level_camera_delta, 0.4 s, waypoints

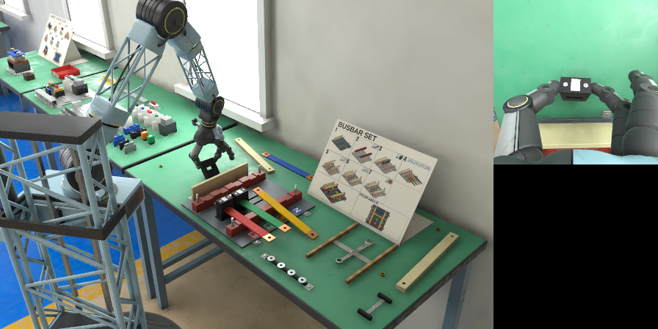R -197 1000 1801, -12 98 17, 80 0 61, 52, tips 0 -39 176, 30 101 173, 0 36 178, -30 101 173. Base. Camera 1066, -2 49 87, 100 4 0

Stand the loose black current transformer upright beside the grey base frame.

R512495485515500511485t500506499i500501500m500492499r500500500
